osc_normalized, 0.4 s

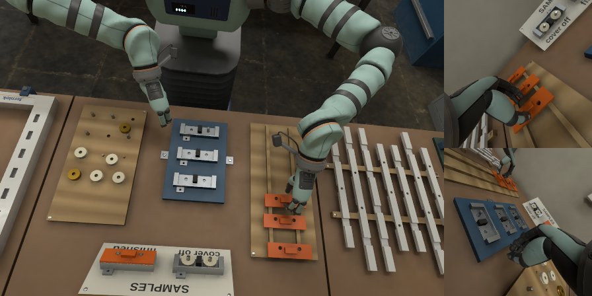R 448 -57 67, 4 1 -100, 92 39 4, 1, tips 13 34 104, 20 47 105, 6 48 105. L 634 281 50, 0 -1 -100, -100 -3 0, 26, tips 12 -20 104, 20 -58 105, 5 -59 106. Camera 816 52 677, -44 8 -90, -5 99 11

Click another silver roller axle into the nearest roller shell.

[-0.108, 0.425, 0.020, 0.004, -0.007, -0.001, 1.00, 0.000, 0.000, 0.000, 0.000, 0.000, 0.000, 0.000, 0.000, 0.000, -0.001, 0.006, -0.002, 0.000, 0.000, 0.000, 0.35, 0.000, 0.000, 0.000, 0.000, 0.000, 0.000, 0.000, 0.000, 0.000]
